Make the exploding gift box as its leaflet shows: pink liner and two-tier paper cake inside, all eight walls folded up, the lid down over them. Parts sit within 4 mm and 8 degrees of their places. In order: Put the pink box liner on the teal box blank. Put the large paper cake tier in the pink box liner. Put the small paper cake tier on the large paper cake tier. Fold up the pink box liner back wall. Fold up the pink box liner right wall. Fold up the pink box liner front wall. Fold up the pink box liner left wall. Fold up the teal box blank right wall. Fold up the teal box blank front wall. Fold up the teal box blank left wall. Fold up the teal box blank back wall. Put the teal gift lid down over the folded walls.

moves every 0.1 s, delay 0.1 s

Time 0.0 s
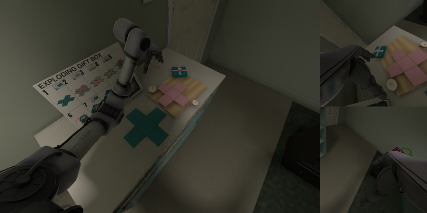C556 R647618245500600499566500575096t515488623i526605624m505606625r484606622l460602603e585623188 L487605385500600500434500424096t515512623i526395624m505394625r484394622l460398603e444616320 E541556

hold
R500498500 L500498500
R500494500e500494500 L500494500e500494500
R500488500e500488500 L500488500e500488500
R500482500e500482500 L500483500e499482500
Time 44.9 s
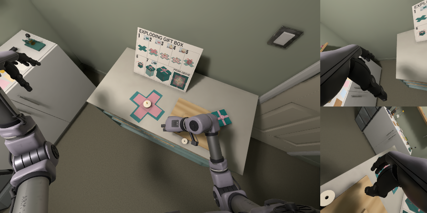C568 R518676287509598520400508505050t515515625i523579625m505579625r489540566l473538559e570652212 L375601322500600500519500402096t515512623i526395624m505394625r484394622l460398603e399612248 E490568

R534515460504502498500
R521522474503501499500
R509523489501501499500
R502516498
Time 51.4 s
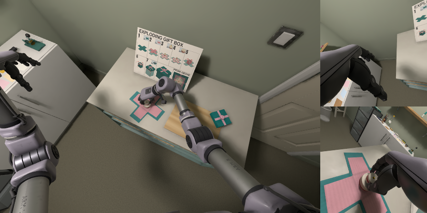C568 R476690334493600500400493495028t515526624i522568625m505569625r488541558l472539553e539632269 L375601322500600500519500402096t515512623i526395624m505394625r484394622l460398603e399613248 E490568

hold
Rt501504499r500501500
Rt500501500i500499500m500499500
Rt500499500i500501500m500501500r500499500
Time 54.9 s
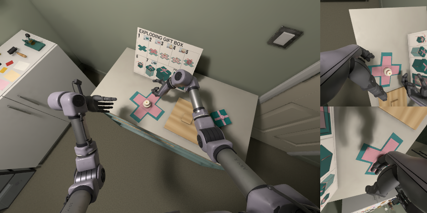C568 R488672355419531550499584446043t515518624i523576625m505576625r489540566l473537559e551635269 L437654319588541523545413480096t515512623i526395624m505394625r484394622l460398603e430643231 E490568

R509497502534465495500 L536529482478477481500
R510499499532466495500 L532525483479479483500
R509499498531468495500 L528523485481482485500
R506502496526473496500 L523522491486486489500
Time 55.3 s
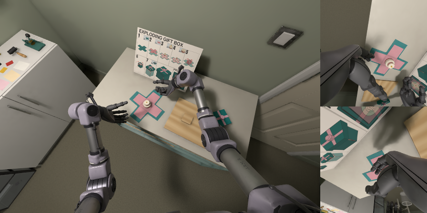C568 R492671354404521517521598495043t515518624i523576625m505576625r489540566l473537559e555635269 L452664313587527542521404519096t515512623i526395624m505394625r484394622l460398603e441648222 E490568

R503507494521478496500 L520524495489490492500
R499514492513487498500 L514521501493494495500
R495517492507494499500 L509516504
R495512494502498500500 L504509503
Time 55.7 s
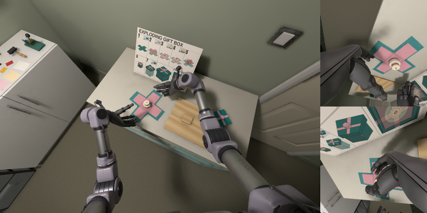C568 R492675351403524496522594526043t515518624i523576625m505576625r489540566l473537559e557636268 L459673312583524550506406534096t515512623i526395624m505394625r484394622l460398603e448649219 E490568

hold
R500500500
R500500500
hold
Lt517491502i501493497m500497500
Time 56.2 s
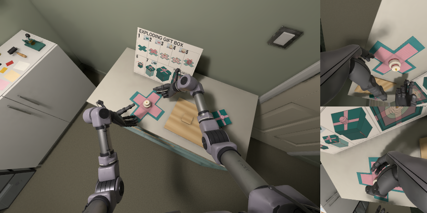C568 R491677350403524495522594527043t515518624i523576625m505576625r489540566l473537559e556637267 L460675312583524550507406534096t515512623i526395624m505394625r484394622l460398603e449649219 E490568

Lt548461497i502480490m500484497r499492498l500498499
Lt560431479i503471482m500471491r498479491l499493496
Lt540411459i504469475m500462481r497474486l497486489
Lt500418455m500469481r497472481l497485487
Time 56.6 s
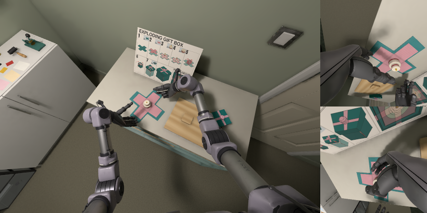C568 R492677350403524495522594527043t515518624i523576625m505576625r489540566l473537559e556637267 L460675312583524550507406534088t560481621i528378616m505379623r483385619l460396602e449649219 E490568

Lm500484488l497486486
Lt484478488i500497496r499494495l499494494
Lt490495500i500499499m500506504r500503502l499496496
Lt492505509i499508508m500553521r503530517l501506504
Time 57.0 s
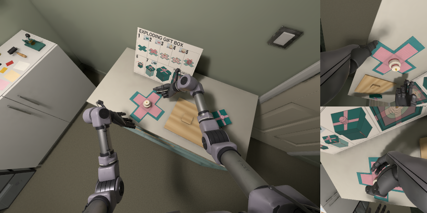C568 R492677350403524495522594527043t515518624i523576625m505576625r489540566l473537559e556637267 L460675312583524550507406534031t563401577i530360602m505350605r480358602l457382591e449649219 E490568

Lt487513515i498517513m500600499r507580509l509542514
Lt479518515i498521515m500599459r508598469l516577494
Lt480516510i498516510m500560443r505572444l514572461
Lt484510504i499511506r501527447l508540451
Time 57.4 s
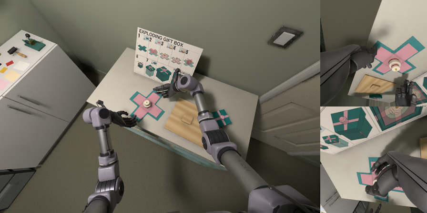C568 R492677350403524495522594527043t515518624i523576625m505576625r489540566l473537559e556637267 L460675312583524550507406534000t549411590i528376614m505445608r488436613l466424605e449649219 E490568

Lt493505501i499509504l501508467
Lt497503501m500500493r500499491
Ri500501500 Lt499502501m500499495l500500497
Rt515506501i501511500m500505501r500500502 Lt499501500
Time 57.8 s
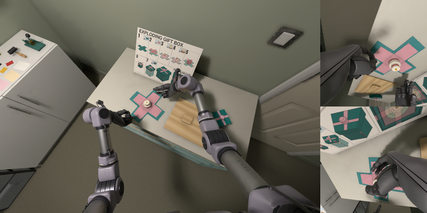C568 R492677350403524495522594527043t515518624i523576625m505576625r489540566l473537559e556637267 L460675312583524550507406534000t534421594i527389621m505461568r489463560l473464556e449649219 E490568

Rt541527493i503533496m500521503r500499516l500500506 Ll500500499
Rt552549477i506555482m500548498r499525547l499509530
Rt538565460i505550477m500561485r494576548l491545544
Rt505563456m500549480r492598520l485575527
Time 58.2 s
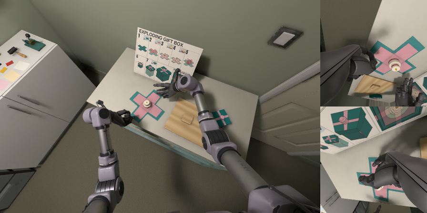C568 R492677350403524495522594527048t554539619i526608622m505598629r489539585l473537568e556637267 L460675312583524550507406534000t533422594i526390621m505460564r489463559l473464554e449649219 E490568

Rt486542470i501512490m500526483r492583485l485573500
Rt484520486i501507493m500510492r497531485
Rt490504500i500501500m500503497r499507494 L500500500
Rt494494509i499489510m500457514r503474515l500498502 L500500500
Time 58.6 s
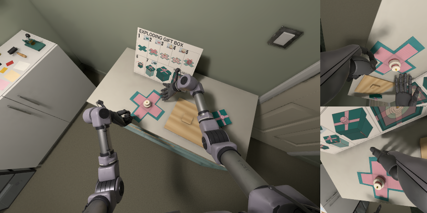C568 R491676350403523495521594527024t560601576i530639601m505641613r481639604l457615592e556636267 L459675312583524550507406534000t533422594i526390621m505460564r489463559l473464554e449649219 E490568

Rt490486515i498481516m500410493r507423509l509458515
Rt483480515i498478515m500405457r508402470l516423494
Rt481483511m500441442r505427444l515427462
Rt485489506i499489506r501473446l508459454
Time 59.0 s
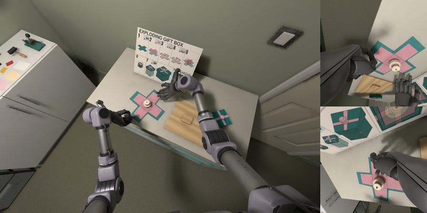C568 R492677350403524495522594527000t549590589i528623615m505556610r488564614l466576605e556636267 L459675312583524550507406534000t533422594i526390621m505460564r489463559l473464554e449649219 E490568

Rt493495502i499492504l501492468
Rt497497502m500500493r500501492
Rt498498500m500501495r500500497l500501495
hold
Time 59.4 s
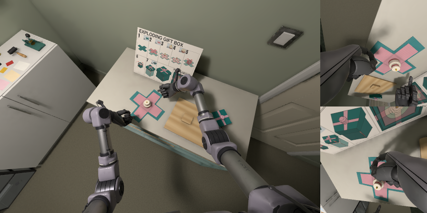C568 R492677350403524495522594527000t534579595i527611621m505539568r489537560l473536557e556636267 L459675312583524550507406534000t533422594i526390621m505460564r489463559l473464554e449649219 E490568

Rr500500499
hold
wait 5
R500508500 L502508503
R500515500 L503516506
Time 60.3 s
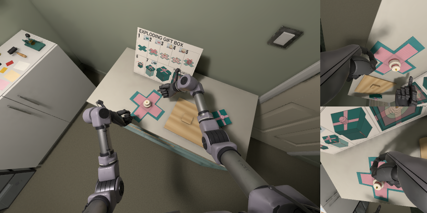C568 R492677350403524495522594527000t532578595i526610621m505540564r489537559l473537555e556637267 L459675312583524550507406534000t533422594i526390621m505460564r489463559l473464554e449649219 E490568

R500518500 L503519505
R500515500 L502517503
R500512500 L501512501
R500508500 L500508500
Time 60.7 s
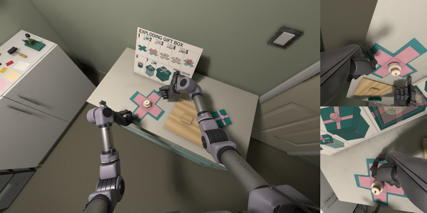C568 R491683350403524495521594527000t532578595i526610621m505540564r489537559l473537555e556636268 L460682314584524549507406534000t533422594i526390621m505460564r489463559l473464554e450649221 E490568

R500504500
hold
Ri500502499 Li500497499
Ri500503499
R500500499i500504499 Li500496499
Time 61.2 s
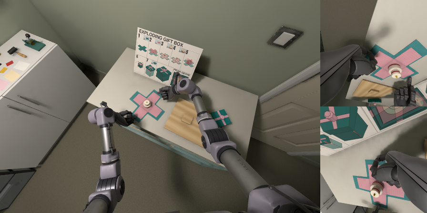C568 R492685350403524495522594528000t532578595i526608622m505540564r489537559l473537555e556636268 L460684314583524550507406534000t533422594i526392622m505460564r489463559l473464554e450649220 E490568

R500497499i500504498 L500497500
R500494499i500504498 L500494500i501495498
R500495500 L501494500
Ri500500501 L501497500i500500499
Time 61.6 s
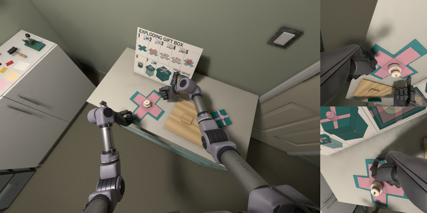C568 R492683350403524495522594527000t532578595i527611620m505540564r489537559l473537555e556636267 L460682314583524550507406534000t533422594i527388621m505460564r489463559l473464554e450649221 E490568

Ri500499501 Li500502501
Ri500498501 Li500502501
hold
R500501500 L499502498
R499502500 L498504497
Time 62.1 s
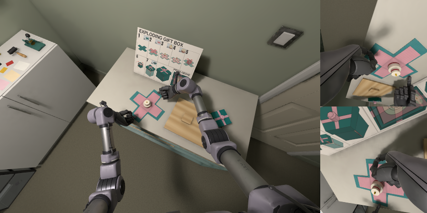C568 R492683350403524495522594527000t532578595i526610621m505540564r489537559l473537555e556636268 L461682314583524550507406534000t533422594i526390621m505460564r489463559l473464554e450649221 E490568

R499503499 L499505498
R499504498 L500504501
R498503497 L502502503
R496501495 L503501504
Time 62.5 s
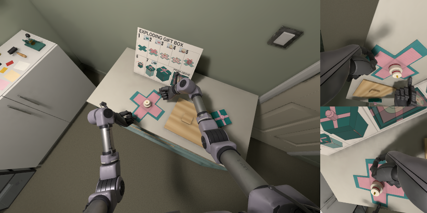C568 R491684350403524495522594527000t532578595i526610622m505540564r489537559l473537555e556636267 L460683314583524550507406534000t533422594i526392622m505460564r489463559l473464554e450649220 E490568

R495501494 L504501504i500497499
R495500494 L504501504
R497500496i500502499 L503500503
R498500497 L502500502i500496498
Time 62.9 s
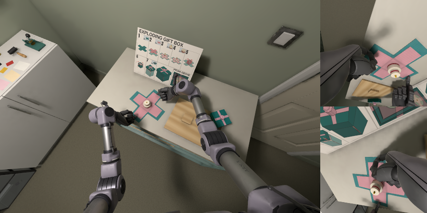C568 R490684348403524496522594528000t532578595i526610621m505540564r489537559l473537555e555637265 L461683315583525549507406535000t533422594i526392622m505460564r489463559l473464554e451649221 E490568

L502499501
R499500498
R500499498i500498501 L501499501i500497499
R499497498 L501497501
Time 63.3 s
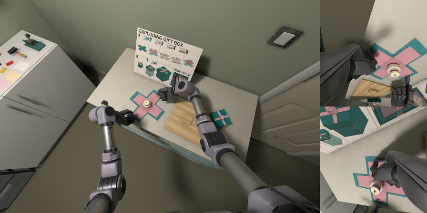C568 R489684348403524496522593528000t532578595i527612620m505540564r489537559l473537555e555638265 L461683315583525549507407535000t533422594i527390621m505460564r489463559l473464554e451649222 E490568

R499494498 L501494501
R498490498i500496502 L501490501
R498488497i500496502 L502487502
R498488497i500495502 L503487504
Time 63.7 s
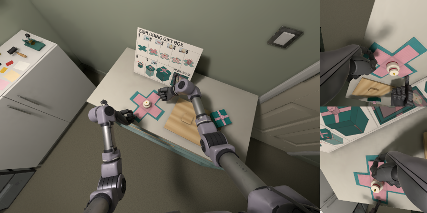C568 R489682347403524496522594527000t532578595i527612621m505540564r489537559l473537555e555638264 L462681315583525549507407535000t533422594i527385619m505460564r489463559l473464554e451648222 E490568

R498492498i500496501 L503491503i500503502
Ri500495501 L502496502i500504502
R500504501 L500504500i499505502
R502510503 L498510498i499508503
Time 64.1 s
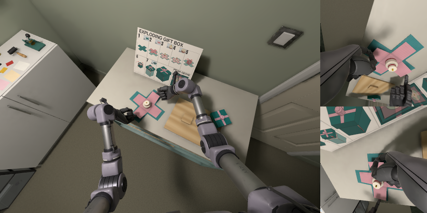C568 R489678346403524496522594528000t532578595i527611621m505540564r489537559l473537555e555639263 L462677316583525549507407535000t533422594i527384619m505460564r489463559l473464554e452648223 E490568

R504512504 L496512495i499509503
R504511505i500497501 L496510494i499508503
R503508504i500497501 L498508496i499506502
R500505502i500501500 L500505500i500499500
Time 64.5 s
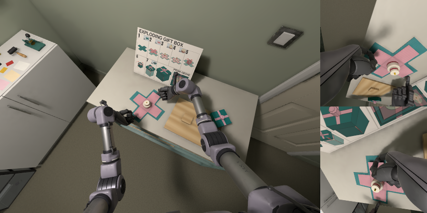C568 R490682348403524495522594527000t532578595i526608622m505540564r489537559l473537555e555637265 L461681315583524549507406534000t533422594i526392622m505460564r489463559l473464554e451649221 E490568

R498502498i500503499 L502503502i500497499
R497501496 L502501503
R498500497 L502499503i500498499
R499498498 L501498502
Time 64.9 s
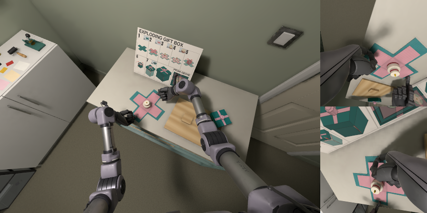C568 R490684347403524495522594527000t532578595i526609621m505540564r489537559l473537555e555638265 L461683315583524550507406534000t533422594i526391622m505460564r489463559l473464554e451649221 E490568

R499495499 L501495502
R499492498 L501492501
R498489498 L502488502
R498486498 L502486503
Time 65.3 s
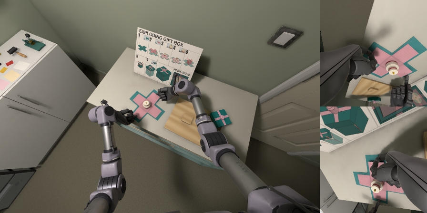C568 R489682347403524495522594527000t532578595i526610621m505540564r489537559l473537555e555638264 L462681316583524550507406534000t533422594i526390621m505460564r489463559l473464554e451648222 E490568

R497485496 L503485505
R496486495 L504486506
R495489494 L505489505
R496492495 L504492504
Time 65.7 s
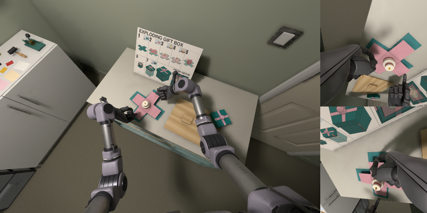C568 R488676345403524496522594527000t532578595i526610621m505540564r489537559l473537555e555639262 L463675318583524550507406534000t533422594i526390621m505460564r489463559l473464554e453648224 E490568

hold
R500500501 L499500500
R503506505 L497506496
R506510507 L495511493
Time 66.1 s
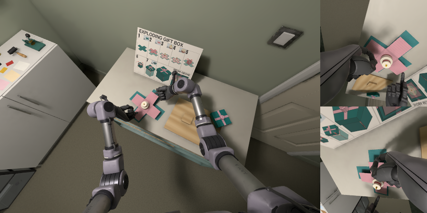C568 R487674344403524496522594527000t532578595i526610621m505540564r489537559l473537555e554640262 L464673318583524550507406534000t533422594i526390621m505460564r489463559l473464554e453647226 E490568

R507512507 L494512492
R506511507 L494510492
R506505508 L494505492
R507500507 L493501494
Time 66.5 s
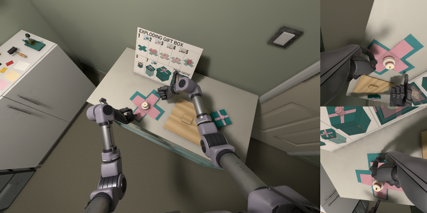C568 R489678347403524495521594527000t532578595i526610621m505540564r489537559l473537555e555638264 L462677316583524550507406534000t533422594i526390621m505460564r489463559l473464554e451648222 E490568

R511499500496503500500 L489499501504504501500
R515500491492505500500 L485501509507507503500
R518501484489507500500 L482503515510510504500
R518501481487508501500 L483503519512511504500
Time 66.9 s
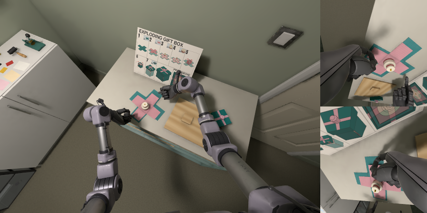C568 R494678347403523498522595521000t532578595i526610621m505540564r489537559l473537555e558638264 L457677315585523547510405529000t533422594i526390621m505460564r489463559l473464554e447648222 E490568

R513502476486508501500 L486504523513512505500
R508502472486508501500 L491504527513512505500
R501502467487508501500 L499505532512512505500
R495503465487508501500 L505505534512511505500
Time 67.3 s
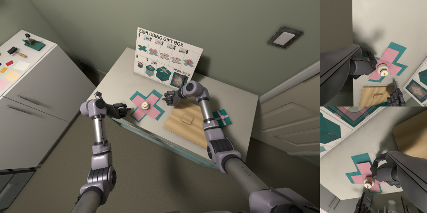C568 R500679338403523505523597500000t532578595i526610621m505540564r489537559l473537555e563643257 L452679324591522535520402509000t533422594i526390621m505460564r489463559l473464554e441645231 E490568

R491503462486508501500 L509505537513512505500
R491503464487508502500 L509505536512511505500
R492503470489506501500 L509503533510509504500
R495502478492504501500 L507503524508507504500
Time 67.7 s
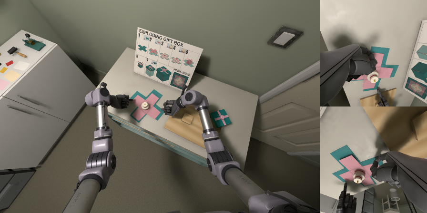C568 R497680323404524514520596479000t532578595i526610621m505540564r489537559l473537555e563648244 L454681339595522522526404488000t533422594i526390621m505460564r489463559l473464554e441636246 E490568

R497500488 L504502514
hold
L501501500
hold
